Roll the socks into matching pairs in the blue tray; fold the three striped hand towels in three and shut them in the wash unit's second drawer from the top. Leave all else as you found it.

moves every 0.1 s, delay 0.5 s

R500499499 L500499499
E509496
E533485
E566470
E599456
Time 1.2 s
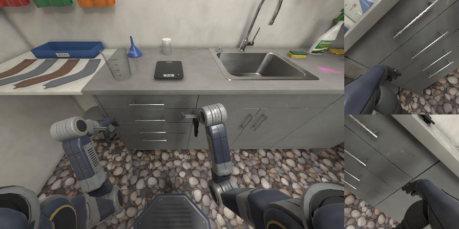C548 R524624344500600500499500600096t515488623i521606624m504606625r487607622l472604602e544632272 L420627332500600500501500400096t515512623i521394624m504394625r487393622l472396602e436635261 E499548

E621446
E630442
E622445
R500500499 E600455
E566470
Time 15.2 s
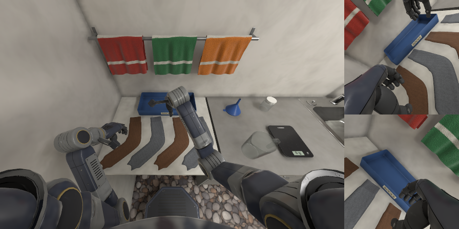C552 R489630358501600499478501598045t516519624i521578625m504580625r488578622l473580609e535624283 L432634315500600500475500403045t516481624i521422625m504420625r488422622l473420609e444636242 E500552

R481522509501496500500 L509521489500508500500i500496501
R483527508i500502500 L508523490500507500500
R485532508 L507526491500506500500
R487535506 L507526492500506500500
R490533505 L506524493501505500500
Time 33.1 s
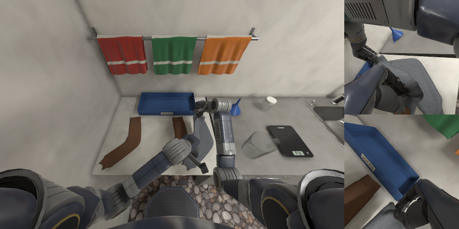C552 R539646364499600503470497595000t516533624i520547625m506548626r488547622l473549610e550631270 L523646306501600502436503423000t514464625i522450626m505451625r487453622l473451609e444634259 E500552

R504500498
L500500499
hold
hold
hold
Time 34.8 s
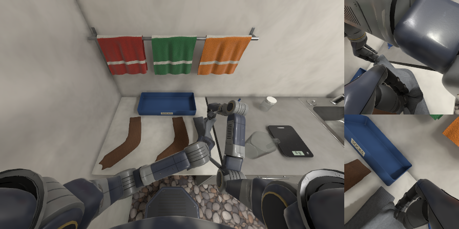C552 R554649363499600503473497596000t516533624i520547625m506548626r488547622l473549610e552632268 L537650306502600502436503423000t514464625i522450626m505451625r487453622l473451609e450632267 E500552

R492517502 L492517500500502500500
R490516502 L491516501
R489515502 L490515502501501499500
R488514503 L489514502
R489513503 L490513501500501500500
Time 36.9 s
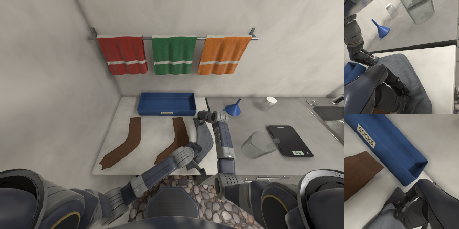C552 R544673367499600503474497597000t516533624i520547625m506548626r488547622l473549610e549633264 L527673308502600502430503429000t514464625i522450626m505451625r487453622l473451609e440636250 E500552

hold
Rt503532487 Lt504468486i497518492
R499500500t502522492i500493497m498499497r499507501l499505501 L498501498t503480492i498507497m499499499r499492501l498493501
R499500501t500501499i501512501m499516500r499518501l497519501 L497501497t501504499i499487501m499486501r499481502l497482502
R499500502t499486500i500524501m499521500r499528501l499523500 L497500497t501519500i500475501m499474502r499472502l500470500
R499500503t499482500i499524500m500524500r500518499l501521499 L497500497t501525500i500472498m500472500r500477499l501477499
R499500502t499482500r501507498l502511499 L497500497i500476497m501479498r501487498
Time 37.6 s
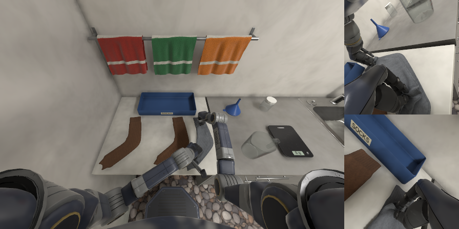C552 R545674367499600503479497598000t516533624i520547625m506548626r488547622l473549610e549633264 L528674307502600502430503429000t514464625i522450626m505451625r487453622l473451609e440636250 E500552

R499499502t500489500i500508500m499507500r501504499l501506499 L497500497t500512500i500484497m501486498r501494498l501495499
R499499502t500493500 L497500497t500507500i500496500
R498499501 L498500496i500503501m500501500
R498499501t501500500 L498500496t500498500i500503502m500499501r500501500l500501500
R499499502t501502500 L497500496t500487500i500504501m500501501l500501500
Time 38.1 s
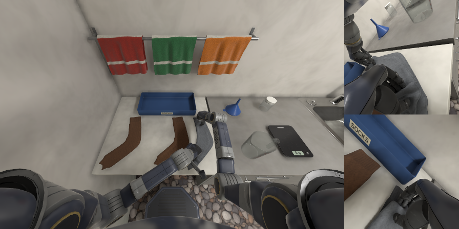C552 R544674368499600503479497598029t515524624i521568626m505568626r486571623l471572610e549633265 L527674307502600502430503429035t515478624i521429626m504428626r486426623l471424610e440636249 E500552

R499500502t501503500 L496500497t501477497i500508500m500503500
R499500502t500504500 L497500497t502471494i500513498m500507499
R499499502t500504500 L498500497t501482495m500507499r500503500l500503500
R499499502t500504500 L497499497t500495500i500505500m500505500r500505500l500505500
R499499502t500503500 L497499497t499505503i500500501m500503501r500506500l500506500
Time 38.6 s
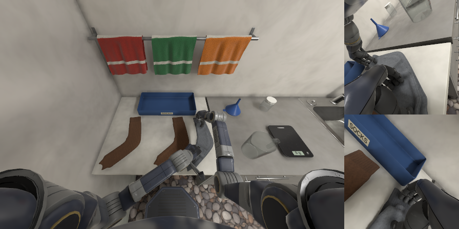C552 R544674370499600503479497598047t515513624i521575626m504575626r487575622l472578609e549632267 L525674305502600502430503429056t515488624i521418625m504416625r487421621l472419609e439636246 E500552

R499499502t500503500 L497500497t499507503m500502501r500505500l500505500
L498500498m500502500r500505500l500505500
Lt500504501
Lt500503501
Rt499502500 Lt500503501i500499500
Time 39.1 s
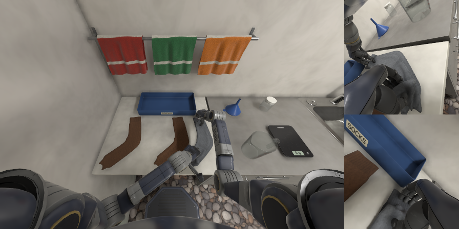C552 R544674371499600502479497598044t515517624i521575626m504575626r487575622l472578609e549632268 L524674304502600502430503429019t516461620i521431624m505423624r487424621l472423609e438636244 E500552

L500499499t500503501
R500497499 L499497498
R500494499 L499494497t500503500
R500490498 L498491497t500502500i500499500
R500487497t500499500 L498489497
R500484496500501500500 L497488497t500513501i500493501m499496501r500490500l501490500
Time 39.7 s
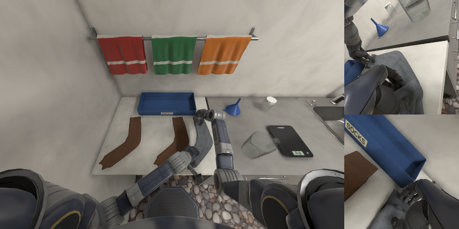C552 R543674372499600503479497598042t515519624i521575626m504575626r487575622l472578609e549632268 L523674303502600502430503429027t515469623i521430625m505425625r487431621l472429609e438636243 E500552

R500482495 L496487496t500513501i500492501m499495501r500489500
R502480494500502500500 L494487496t500511500i500494500m500496500l500491500
R504479492499503500500 L493488496
R506478489499504500500 L492488496499500501500
R509477487499504500500 L491487496
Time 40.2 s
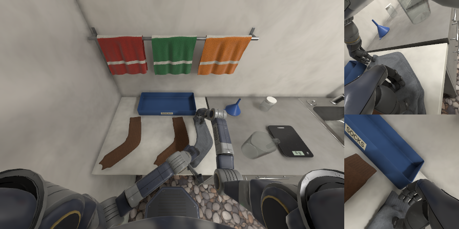C552 R544669371499600503479497598041t515520624i521575626m504575626r487575622l472578609e549632268 L523670302502600502430503429031t515473624i521428625m504425625r487431621l472429609e438636242 E500552

R511476485499503500500 L490487496
R512475484499503500500 L489489496
R513475483499503499500 L488490496499500501500
R513477483499503499500 L489491496
R510482486499502500500 L491493496
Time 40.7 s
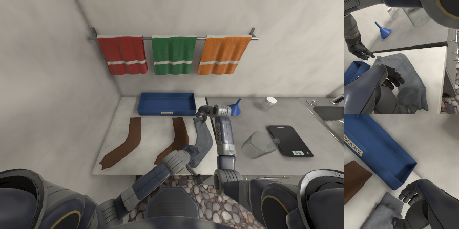C552 R545659368499600502484498599041t515519624i521575626m504575626r487575622l472578609e549632268 L520664301501600501430502429050t515485624i521421625m504421625r487420621l472418610e438636241 E500552

R507487490499502500500 L493495497
R504492495 L496497499
hold
hold
hold
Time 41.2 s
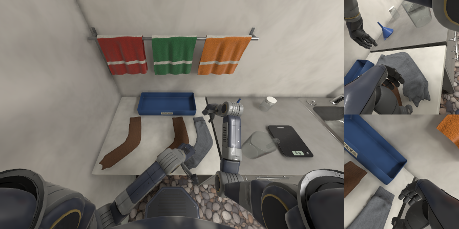C552 R552646359500600501490499599041t515519624i521575626m504575626r487575622l472578609e550633266 L514658299500600500430501429050t515486624i521421625m504421625r487420621l472418610e437635237 E500552

L504504498501500499500
L508510498502500499500
L511515498503500498500
L512518498503499496500
L510519498504499496500
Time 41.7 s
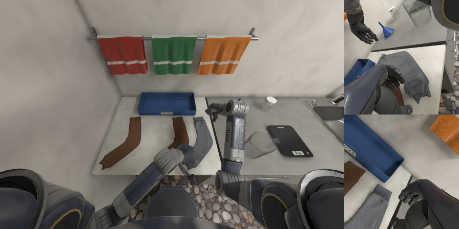C552 R555643357500600500491500600041t515519624i521575626m504575626r487575622l472578609e550632267 L512657299500600500430500429050t515486624i521421625m504421625r487420621l472418610e437635236 E500552

L508519499504499496500
L505518500503499497500
L502517501
L501514501
L500511500
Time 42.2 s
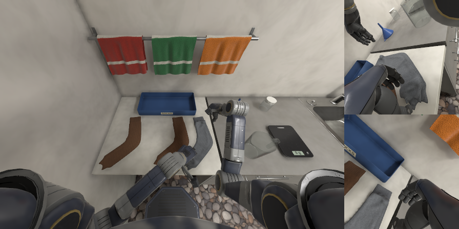C552 R555643357500600500491500600041t515519624i521575626m504575626r487575622l472578609e550632267 L517663299503600504430505428050t515486624i521421625m504421625r487420621l472418610e436635234 E500552

L499507499
L499505499
L499504499
L499505499
hold
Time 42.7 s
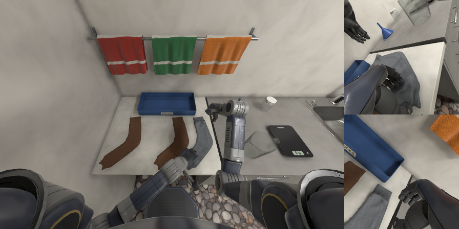C552 R555643357500600500491500600041t515519624i521575626m504575626r487575622l472578609e550632267 L520673299507599508431511428050t515486624i521421625m504421625r487420621l472418610e435634231 E500552

Lt500500501
hold
hold
L501505499t500495500i500505500m500505500r500505500l500503500
L502505500
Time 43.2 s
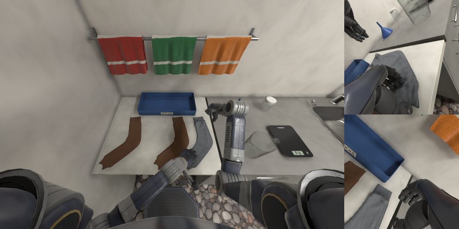C552 R555643357500600500491500600041t515519624i521575626m504575626r487575622l472578609e551632267 L520674300507599508431511428050t515486624i521421625m504421625r487420621l472418610e435634231 E500552

L502505501i500505500r500505500l500503500
L502505502i500505500m500504500r500505500l500503500
L503504503t500494500i500505500m500504500r500505500l500503500
L503504503t500498500i500505500m500504500r500505500l501503500
L502504502t500499500i500505500m500504500r500505500l501504500
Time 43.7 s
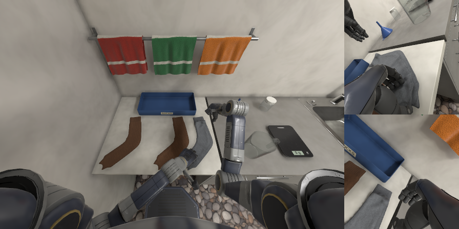C552 R555643357500600500491500600041t515519624i521575626m504575626r487575622l472578609e551632267 L520674300507599507432510428050t515486625i521422625m504422625r487421622l472419610e436634232 E500552

L502504502i500505500m500504500r500505500
L502504502i500505500m500504500r500505500l500503500
L502504501t500497500i500505500m500504500r500505500l500503500
L502504501i500505500m500504500r500505500l500504500
L503504502t500496500i500505500m500504500r500505500l500505500
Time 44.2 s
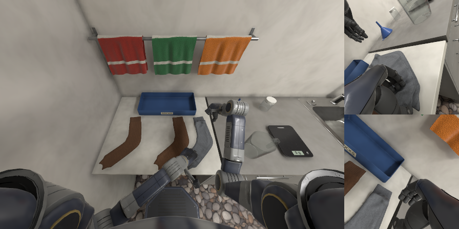C552 R555643357500600500491500600041t515519624i521575626m504575626r487575622l472578609e551632267 L521674301507600507431510428044t515488625i521430625m504429625r487430622l472424610e436635234 E500552

L503504502i500505500m500504500r500505500l500505500
L502503502i500505500m500504500r500505500l500506500
L502503502t501494500i500505500m500504500r500505500l500506500
L502503502i500506500m500504501r500505500l500506500
Li500506500m500504501r500505500l500506499
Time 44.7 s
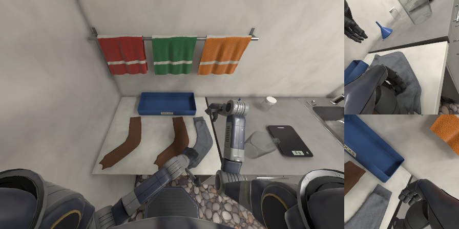C552 R555643357500600500491500600041t515519624i521575626m504575626r487575622l472578609e551632267 L523674302507600507431510428042t515494624i521438625m504436625r487438622l473429610e437635236 E500552

L501503500i500506499m500504500r500506500l500506499
Li500506498m500505499r500506500l500506500
L500503499m500505500
Lm500504500l500505500
Lm500504500l500506500
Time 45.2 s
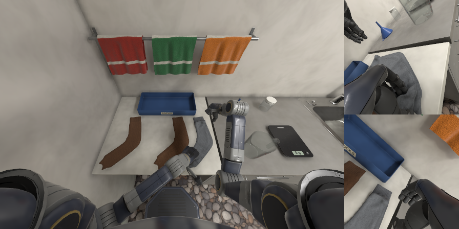C552 R555643357500600500491500600041t515519624i521575626m504575626r487575622l472578609e551632267 L524674304507600507431510428035t515494624i521446626m504443625r487446622l472439610e437635239 E500552

Lt500488500i500498501m499500500
Lt501475498i499504498m500503498
Lt502464494i498511495m500507496
Lt503463490i498516492m501510496
Lt503473491m501509497
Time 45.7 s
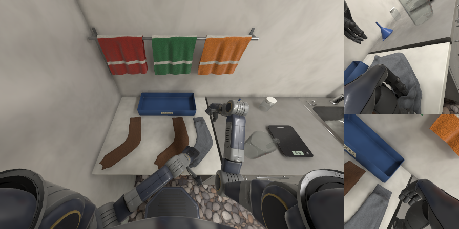C552 R555643357500600500491500600041t515519624i521575626m504575626r487575622l472578609e551632267 L524674304507599507431510428027t515493624i521453624m504449625r487453622l472447609e437635239 E500552

Lt504473490i500514493
Lt503472490
hold
Lt503471490
L500501498498500501500
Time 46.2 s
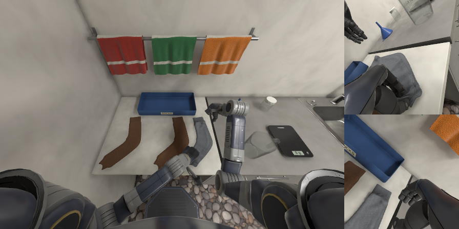C552 R554643357500600500491500600041t515519624i521575626m504575626r487575622l472578609e550632267 L524675304507599508431511428003t515472623i519455623m504455623r487453622l472452609e437635238 E500552

L500501498497500502500
L500500499497501503500t503471489
L500500499498501503500
L500500498
hold
hold
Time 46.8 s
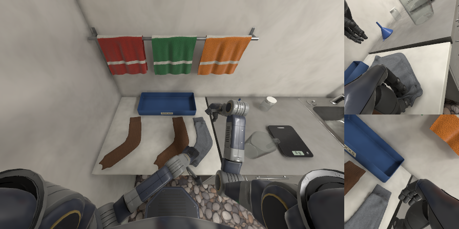C552 R555643357500600500491500600041t515519624i521575626m504575626r487575622l472578609e550632267 L524675304506600507432509428002t515472624i522455624m505455624r487453622l472452609e437635240 E500552

hold
hold
hold
hold
hold
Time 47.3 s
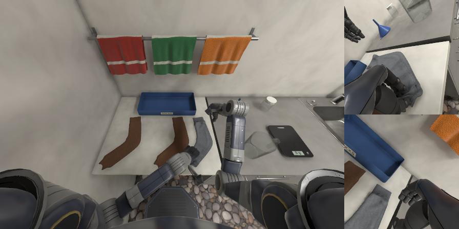C552 R555643357500600500491500600041t515519624i521575626m504575626r487575622l472578609e550632267 L524674303503600504431506428002t515471624i522455624m505455624r487453622l472452609e438636241 E500552

hold
L500497500498500501500
L501494501497500502500
L502492502496500504500
L503490502495500505500
L504490503494500506500
L505492504493500507500
L505493505493500507500
L505494506493500507500
L506495506492500507500
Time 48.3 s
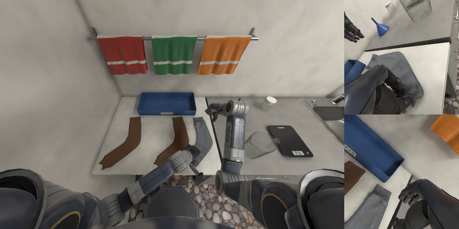C552 R555643357500600500491500600041t515519624i521575626m504575626r487575622l472578609e550632267 L524672304500600500431500428002t515471624i522455624m505455624r487453622l472452609e439636247 E500552

L506496506492500507500
L507497507493500507500
L507499507493500507500
L506500506493500507500
L505502506493500507500e515486522
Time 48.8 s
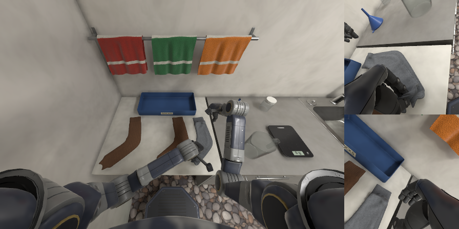C552 R554643357500600500491500600041t515519624i521575626m504575626r487575622l472578609e550632266 L527668306487598488432483429002t515471624i522455624m505455624r487453622l472452609e446633263 E500552

L505503505493500506500
L505503505494499505500
L503503503495500504500
L502502502497500503500
hold
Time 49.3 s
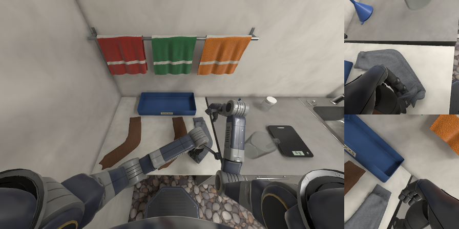C552 R554643357500600500491500600041t515519624i521575626m504575626r487575622l472578609e550632266 L530668310473592473436461433002t515471624i522455624m505455624r487453622l472452609e457625280 E500552

L500499499500500500500
hold
hold
R504492496
R509485493500501500500
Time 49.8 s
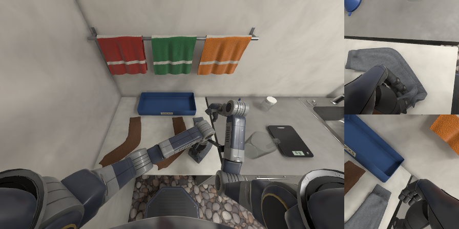C552 R554643357500600500491500600041t515519624i521575626m504575626r487575622l472578609e550632266 L532669312465587464440450437002t515471624i522455624m505455624r487453622l472452609e462621284 E500552

R515478489500502500500
R519473485500502500500
R523470483500502500500
R525471481500503500500
R526473480500503500500
R526475479500502500500
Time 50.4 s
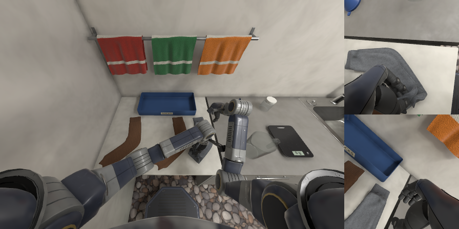C552 R557640356500600500492500600041t515519624i521575626m504575626r487575622l472578609e551632267 L532669312465587464440450437002t515471624i522455624m505455624r487453622l472452609e462621284 E500552

R527478478499503500500
R527481477499504500500
R528483476500505500500
R528485475500507500500
R525488476500507500500
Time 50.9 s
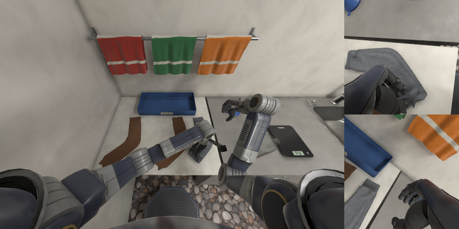C552 R570625347500600501497499600041t515519624i521575626m504575626r487575622l472578609e554630272 L532669312465587464440450437002t515471624i522455624m505455624r487453622l472452609e462621284 E500552

R522491479499506500500e513497500
R521491480499506499500e525498489
R522492478500506499500e535499478
R522494477500506500500e533499474 L499500499
R518496480500505501500e523498480
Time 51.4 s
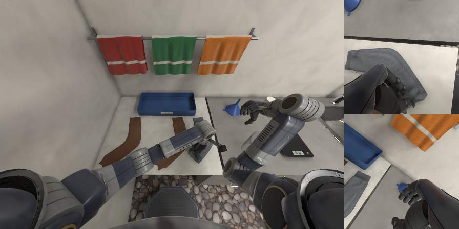C552 R587614333500600501507499600041t515519624i521575626m504575626r487575622l472578609e562627276 L532669312465587464440450437002t515471624i522455624m505455624r487453622l472452609e462621284 E500552

R512497485500504500500e513498487
R505498493e506499494
R500499498
hold
hold
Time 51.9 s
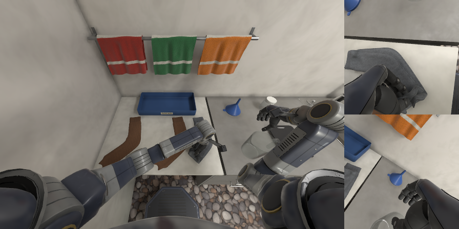C552 R598611323500600500517500599041t515519624i521575626m504575626r487575622l472578609e574626268 L532669312465587464440450437002t515471624i522455624m505455624r487453622l472452609e462621284 E500552

L501501501
L504503503
L504503505
L503503504
L502501502
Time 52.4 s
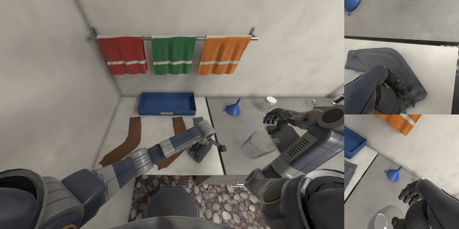C552 R602611319500600500521500598041t515519624i521575626m504575626r487575622l472578609e578626265 L532669312465587464440450437002t515471624i522455624m505455624r487453622l472452609e462621284 E500552

hold
hold
hold
L500500500501500499500t502475491i498510495m499503498r500497501l499497501
L502499501503500497500t501491498i500491502m499489501r499486502l497486502
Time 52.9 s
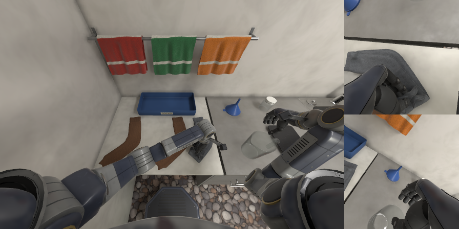C552 R602611319500600500521500598041t515519624i521575626m504575626r487575622l472578609e577626265 L534671314465587464440450437002t515471624i522455624m505455624r487453622l472452609e464620286 E500552

L502499502504500496500t500510501i500471503m499473502r499471501l498473501
L501499502504500496500t500519501i501468501m500464502r500472500l501472500
L501499502504500496500t499522501i500477499m500475499r501483499
L502499502504500496500t500511500i500487498r501491498l502490498
L502500502504500497500m500496499r501494499l502494498
L502500502504500497500i500495500m500497500l501496499
